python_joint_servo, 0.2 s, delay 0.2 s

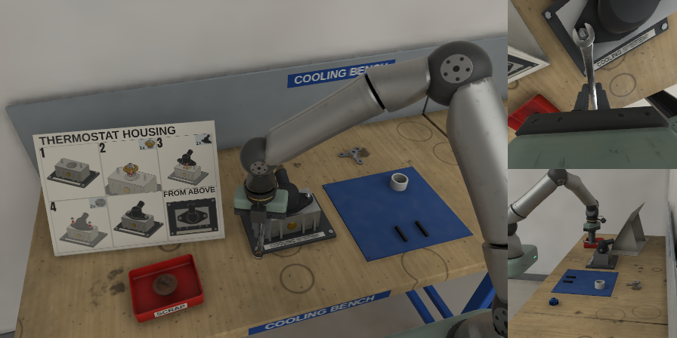R joints 0 45 54 105 -44 56 -82, 430 309 943, -2 -2 -100, -43 -90 3, 13. Torso joints 552. Camera -141 477 1657, 73 -19 -66, -26 -96 -1
arm.servo_j([0.005, 0.782, 0.934, 1.835, -0.761, 0.970, -1.426])
arm.gripper.move(0.013)
torso.move(0.552)

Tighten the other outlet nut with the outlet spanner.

arm.servo_j([0.049, 0.758, 0.964, 1.893, -0.775, 0.919, -1.478])
arm.gripper.move(0.000)
